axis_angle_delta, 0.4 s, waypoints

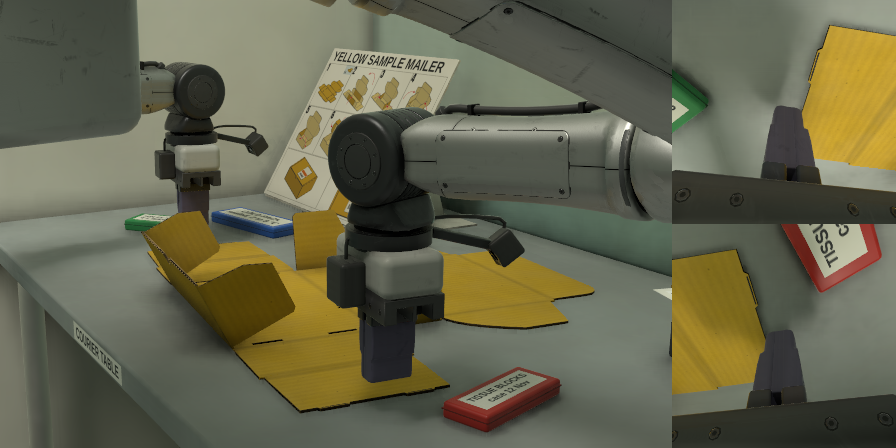R 344 -113 41, 0 0 -100, -40 -92 0, 0. L 586 434 41, 0 0 -100, -41 -91 0, 0. Base. Camera -244 -599 336, 72 66 -23, 68 -73 0

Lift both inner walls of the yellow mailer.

right position: 0.1 0.2 -1.4; rotation: 0.19 0.93 0.32 0.4; gripper: 0.0
left position: 0.0 -0.1 -1.3; rotation: 0.50 0.87 0.01 0.7; gripper: 0.0
base: 0.0 0.0 0.0
